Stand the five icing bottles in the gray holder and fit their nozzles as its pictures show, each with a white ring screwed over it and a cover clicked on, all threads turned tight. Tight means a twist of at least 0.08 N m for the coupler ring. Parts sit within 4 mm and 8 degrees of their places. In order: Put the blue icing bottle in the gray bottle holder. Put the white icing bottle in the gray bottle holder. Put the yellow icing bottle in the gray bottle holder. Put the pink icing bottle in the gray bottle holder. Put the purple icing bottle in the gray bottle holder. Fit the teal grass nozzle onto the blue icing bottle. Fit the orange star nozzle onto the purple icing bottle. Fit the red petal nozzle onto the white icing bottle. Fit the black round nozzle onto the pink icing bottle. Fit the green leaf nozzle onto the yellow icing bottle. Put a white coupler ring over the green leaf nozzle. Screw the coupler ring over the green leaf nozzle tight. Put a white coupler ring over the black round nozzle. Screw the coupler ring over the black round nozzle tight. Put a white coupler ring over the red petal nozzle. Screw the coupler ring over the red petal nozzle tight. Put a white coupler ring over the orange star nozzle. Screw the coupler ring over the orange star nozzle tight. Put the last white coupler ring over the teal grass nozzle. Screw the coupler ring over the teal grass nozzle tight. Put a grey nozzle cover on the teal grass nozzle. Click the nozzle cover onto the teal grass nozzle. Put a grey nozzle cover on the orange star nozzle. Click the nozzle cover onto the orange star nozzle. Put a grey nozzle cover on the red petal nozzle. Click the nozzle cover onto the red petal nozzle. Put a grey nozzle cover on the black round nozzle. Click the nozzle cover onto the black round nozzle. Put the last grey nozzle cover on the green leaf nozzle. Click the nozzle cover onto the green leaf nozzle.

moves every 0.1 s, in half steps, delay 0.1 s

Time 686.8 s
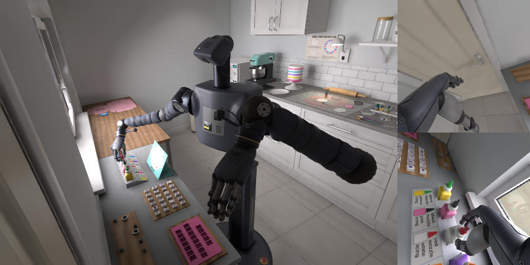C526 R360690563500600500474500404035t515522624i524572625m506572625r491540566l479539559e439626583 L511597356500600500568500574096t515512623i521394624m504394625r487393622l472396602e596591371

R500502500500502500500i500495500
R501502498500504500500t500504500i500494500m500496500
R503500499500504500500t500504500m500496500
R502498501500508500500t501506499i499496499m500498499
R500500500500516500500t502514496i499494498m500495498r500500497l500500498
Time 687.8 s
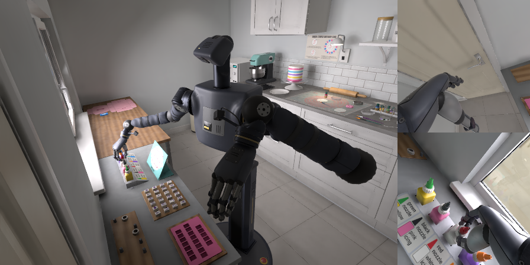C526 R360690563501600500428501431022t515529624i524566625m506566624r491540562l479539556e453631586 L511597356500600500568500574096t515512623i521394624m504394625r487393622l472396602e596591371

R498500499500592500500t502520494i498487497m500490497r499500497l500500498
R499500497500592500500l500500498e526558450
R501500498500598500500r500501497l500501498
R500500500501606498500t503518495i498490497m499492497l500501498
R500500500501610498500t503514496i498492497m500494498
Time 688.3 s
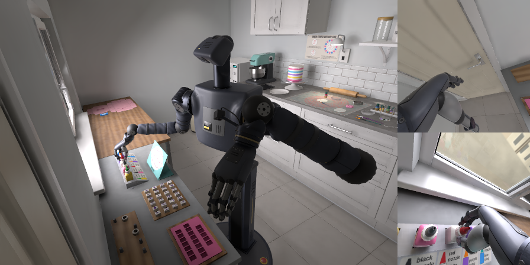C526 R360690563500600499401500513021t514529624i524565626m506566625r490540558l479540553e464648574 L511597356500600500568500574096t515512623i521394624m504394625r487393622l472396602e596591371

R499502497501610498500t503511497i498493498m500495499r500501499l500501499
R498500499501610498500t502509498i499494498m500496499l500501499
R500500500501610498500r500502499
R501500498502610496500e413496414
R501500498502608496500t501509498m500497499
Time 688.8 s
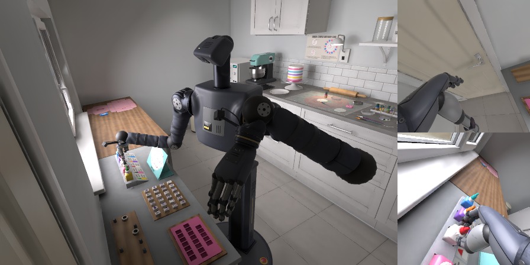C526 R360690563499600499461500592023t515528624i524565625m506566625r490542556l478542551e450659547 L511597356500600500568500574096t515512623i521394624m504394625r487393622l472396602e596591371

R498500499501606498500i499495499
R498500499499598497500
R501498498499560497500t502508498
R502498501501520498500t502507498i499496499m500498499
Rt502506499r500500501l501499501
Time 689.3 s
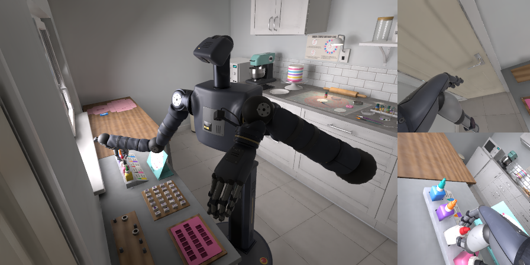C526 R360690562500600499545501589023t515528624i524566626m506566625r490543556l478542551e428652530 L510597355500600500568500574096t515512623i521394624m504394625r487393622l472396602e596591371

R502498501500500500500t501507498
Rt501509498i499495499m500497499
Rl500501500
Rt502510498i499494499m500496499r499500499
hold
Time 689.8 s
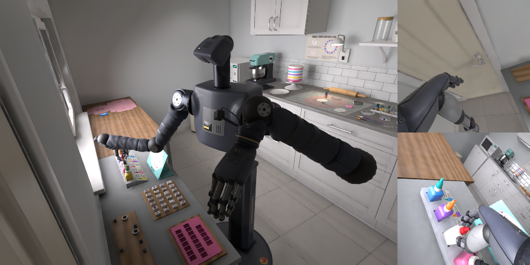C526 R360690563500600500547500588023t515528624i524566626m506566625r490543557l479541552e428652530 L511597356500600500568500574096t515512623i521394624m504394625r487393622l472396602e596591371

Ri499494498l500500499
Rt501508498i499495498m500497499
Rt501507498m500498499
Rl500500501
Rt501508498m500497499r500500501
Rt501510498i499494499
Rt501506499i499496499m500498499r500501500
R500498500500498500500t500501500i500499500m500499500r500500499l500500499
R500500500500496500500t500498500i500501500m500501500
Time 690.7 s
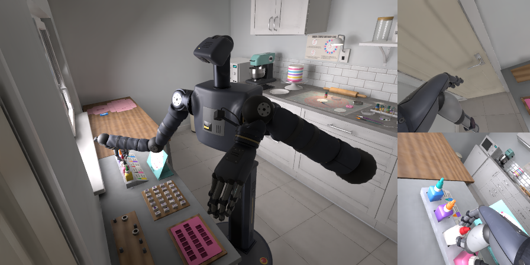C526 R360690563500600500547500588023t515528624i524566626m506566625r490543557l478542552e428652530 L511597356500600500568500574096t515512623i521394624m504394625r487393622l472396602e596591371

R500500500500492500500t500497500i500503500m500503500
R500500500500474500500t500497500i500504500m500504500
R500500500500436500500t500496500i500504500m500505500e556530537
R502500501500408500500t500497500i500503500r500499502l501500501
R504500502500396500500r500499504l501498505
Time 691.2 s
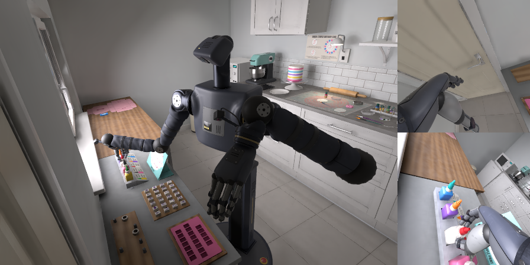C526 R360690563500600500513500599032t515523624i524570626m506571625r490542556l477542551e434655534 L511597355500600500568500574096t515512623i521394624m504394625r487393622l472396602e596591371

R502500501499392502500l501499503e589514582
R500500500499392502500r500499506l501498505
R500498500500392500500l500500503
R499498502498392499500r500499505e562466599
R499500502497390501500r500500502l500500502
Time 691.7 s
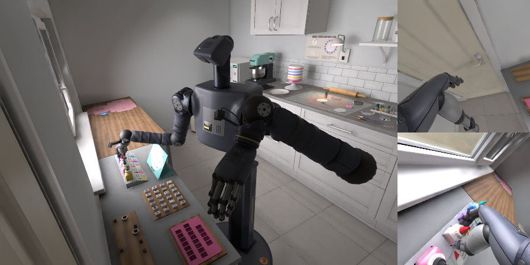C526 R360690563501600501421500562035t515522624i524571626m506572625r490540563l478540557e457658556 L511597356500600500568500574096t515512623i521394624m504394625r487393622l472396602e596591371

R499500502497390501500r500500502
R500498504497396501500
R498498504497404501500r500500501l501500501
R497500503497408501500
R497500503497410501500
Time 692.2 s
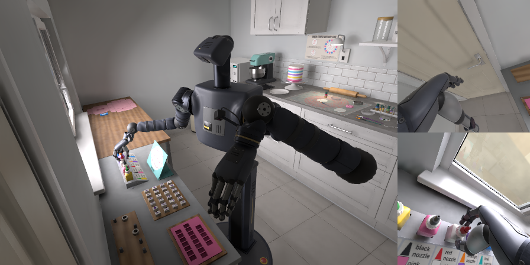C526 R361690563501600501403501476035t515522624i524571626m506572625r490540566l478540559e462640581 L511597356500600500568500574096t515512623i521394624m504394625r487393622l472396602e596591371

R497498503497410501500l500499501
R497498501497408501500
R496498498499402502500
R496498500499422502500
R497496501500462500500
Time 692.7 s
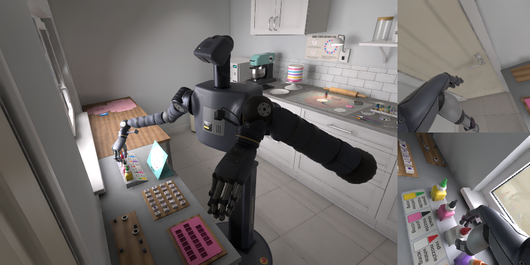C526 R360691563500600500457500410035t515522624i524571626m506572625r490540566l478539560e445630583 L511597356500600500568500574096t515512623i521394624m504394625r487393622l472396602e596591371

hold
hold
hold
R500500500500502500500t500505500i500494500m500495500
hold
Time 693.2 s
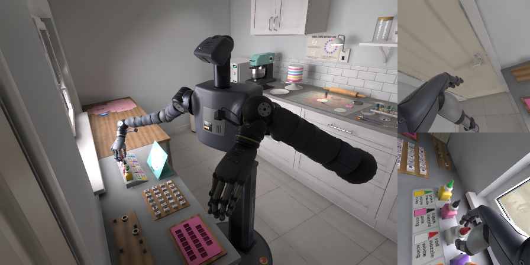C526 R360690563500600500473500404035t515522624i524571626m506572625r490540566l478539560e440628582 L511597356500600500568500574096t515512623i521394624m504394625r487393622l472396602e596591371

R499502502500504500500t500505500i500494500m500495500
R500500500500506500500t500505500i500496500m500495500
R502500501500510500500t501505499i499496499m500497499
R502502501500518500500t502518495i498490497m500492497r500500498l501501498
R499502502500538500500t503530489i497485495m500487494r500500497
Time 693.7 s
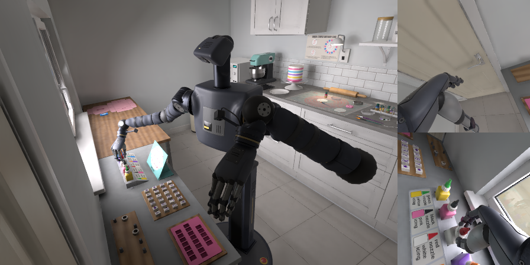C526 R360690563500600500466500406024t515527625i524565626m506566626r490540566l478539560e441628582 L511597356500600500568500574096t515512623i521394624m504394625r487393622l472396602e596591371

R499500502500558500500t503528490l501501497
R502500501500578500500i498485495m499486495r500500497l501500497
R503500499500592500500t504524492i498486496m499488496r500500497e574542495
R502500501500596500500t503522493i498487496l500500498e566566468
R500500500500596500500t504521493i498488496m500489496r500500497l500500498
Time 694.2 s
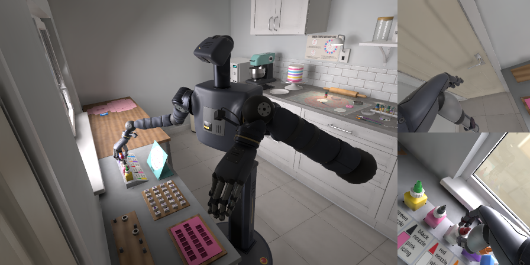C526 R360690563500600500420500440021t514529624i524564626m506566625r490540562l479540556e456635584 L511597356500600500568500574096t515512623i521394624m504394625r487393622l472396602e596591371

R498502499500598500500t503519494i498489496m500491496l500500498e530562446
R500502500500604500500t503517495i498490497m500492497r500501497l500501498
R500500500501610498500t503516495l500501498
R500500500501610498500r500501498l500501498
R500502500503610499500i499491497r500501498
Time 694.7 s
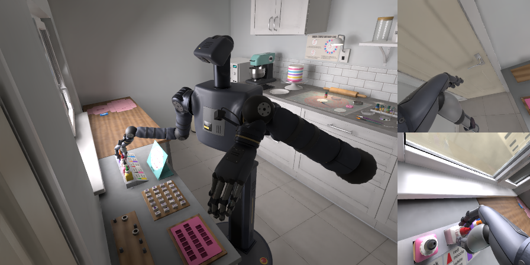C526 R360690563500600499409500542022t514528624i524564625m506565625r490541558l478541552e463653566 L511597356500600500568500574096t515512623i521394624m504394625r487393622l472396602e596591371

R500502500501610498500t503518495i499490497l500501499
R500500500502610496500t503520494i499489497m500491497r499501499
R498500499502610496500t503521494i498489497r499502499e410492415
R498500499502598496500m500490496
R500500500501576498500t505520494
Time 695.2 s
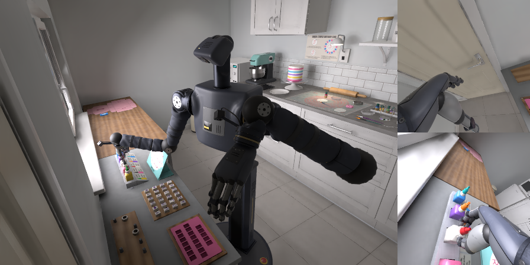C526 R360691563499600499481501598021t513528624i525564625m506566625r490542556l478542551e445659540 L511597355500600500568500574096t515512623i521394624m504394625r487393622l472396602e596591371

R502500501501548498500t507518494i498491497m499490496
Rt509517495m499491496
Rt509516496i498492498m499492497
R504498502500502500500i498493498
Rt510517496
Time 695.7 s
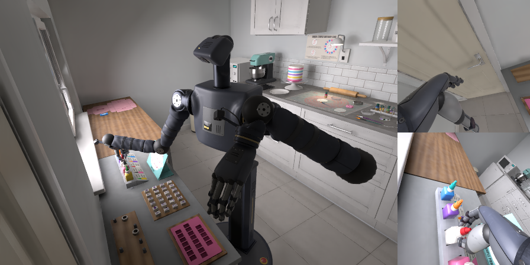C526 R360691563500600500519500598021t511528624i525563625m506565625r490543556l478542551e435656532 L511597356500600500568500574096t515512623i521394624m504394625r487393622l472396602e596591371

hold
R502500501498518499500
R502500501498548499500t510516496
R502500501500552500500t511515496
R503500499501528498500m500493497
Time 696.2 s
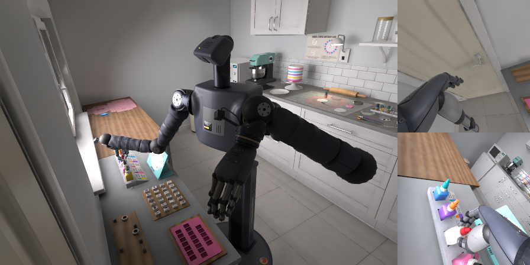C526 R360691563499600500540501592021t510528624i525563625m506566625r490543556l478542551e431654530 L511597356500600500568500574096t515512623i521394624m504394625r487393622l472396602e596591371

Ri498496499m500492497
R504500500498502499500t507515496i498496499m500491497
Rt506516495i498495498
Rt506517495
Rt503508498i499497499m500495498
R503500499500502500500t500499500i500500501m500499500
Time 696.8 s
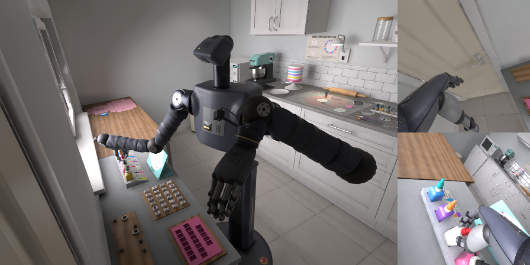C526 R360690563500600500547500588021t515528624i524561625m506567625r490543556l478542551e428651528 L511597356500600500568500574096t515512623i521394624m504394625r487393622l472396602e596591371

R503498499t500498500i500502500m500501500e498500490
R503498499t501497500i500503500m500503500e497500486
R501498498498496499500t501497500i500505500m500504500e501502487
R500498500500490500500t501493500i500511500m500508500r500499502l500499501e507506490
R500500500500466500500t500491500i500513500m500509500r501496503l500500503e527520492
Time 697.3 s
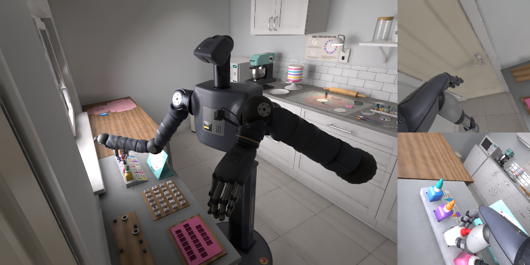C526 R360690563500600500547500588026t515525624i524564625m506569625r490543556l478542551e427652526 L511597356500600500568500574096t515512623i521394624m504394625r487393622l472396602e596591371

R501502503500426500500m500506500r500499505l500499503
R502490501500420500500r500499503l501498506
R503472499502448501500r500501505
R500452500500468500500r500499505l500500503
R498432499500468500500i499500500r500499505l500500502
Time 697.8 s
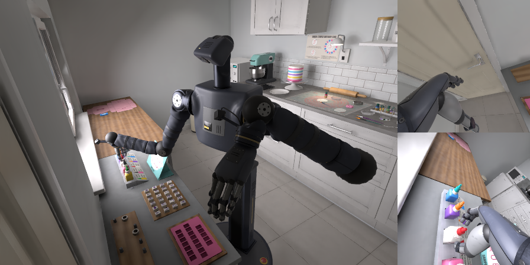C526 R360687563500600500498500600047t515516624i524578625m506578626r490541561l478539557e439659529 L511597356500600500568500574096t515512623i521394624m504394625r487393622l472396602e596591371

R505424485500466500500r500500502
R518432460500464500500r500500501
R529442434500464500500l501500501
R534452417500464500500
R534460408498464499500
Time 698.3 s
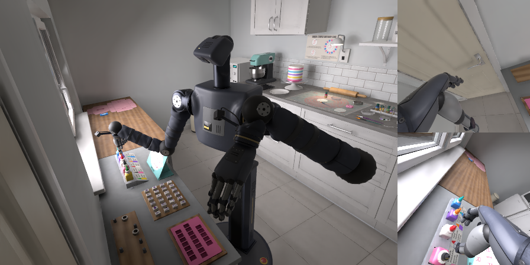C526 R364669555500600500465500594047t515515624i523578625m506578626r490540566l478539559e443660532 L511597356500600500568500574096t515512623i521394624m504394625r487393622l472396602e596591371

R535464404498464499500
R537468405498464499500
R540476404498464499500
R539488401500464500500
R539498401500464500500
